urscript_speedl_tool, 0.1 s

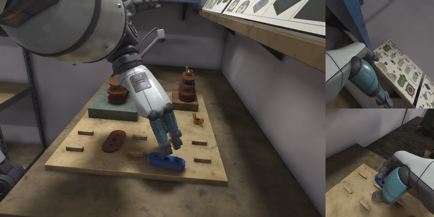R 31 275 431, 35 92 16, 29 6 -96, 43, tips 22 26 154, 30 90 155, 5 90 154. L -74 28 921, 70 -8 -71, -65 34 -68, 119, tips 21 13 152, 30 -130 154, 6 -130 154. Camera 350, 3 43 90, 100 -7 0

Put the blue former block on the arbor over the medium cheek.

speedl(in_tool([-0.011, 0.007, 0.052, 0.00, 0.00, 0.00]), a=5) # right
rq_move(161) # right
set_thumb([0.000, 0.000, 0.000]) # right
set_index([0.000, 0.000, 0.000]) # right
set_middle([0.000, 0.000, 0.000]) # right
speedl(in_tool([0.000, 0.000, 0.000, 0.00, 0.00, 0.00]), a=5) # left
rq_move(0) # left
set_thumb([0.000, 0.000, 0.000]) # left
set_index([0.000, 0.000, 0.000]) # left
set_middle([0.000, 0.000, 0.000]) # left
